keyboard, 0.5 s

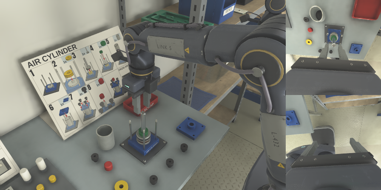R 410 443 738, 0 100 0, 67 0 74, 110. L -8 468 533, -1 100 0, 67 0 75, 32. Base. Camera 650, -1 62 78, 100 1 0

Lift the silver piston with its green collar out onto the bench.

L> d2 f8
